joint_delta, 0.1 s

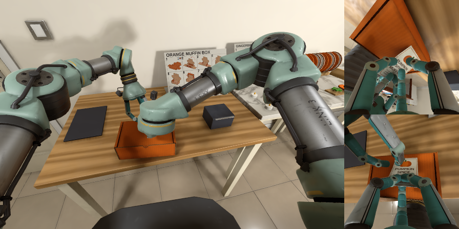R joints 110 14 -110 122 -151 88 38, 513 18 141, 66 15 -74, -38 -78 -49, 0, tips 0 -9 146, 8 2 145, -6 5 146. L joints 101 6 -110 43 -87 117 -11, 572 44 135, -34 -20 -92, 94 -14 -31, 23, tips 0 20 147, 17 -10 146, -17 -10 146. Torso joints 281. Base. Head -8 40. Camera 111 -13 526, 76 -11 -64, -15 -99 0

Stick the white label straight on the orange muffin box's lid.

R479489481517460516530499t500502499i496500499m504496497 L487463489493495510565501t500500500i500500500m500500500 B500500500
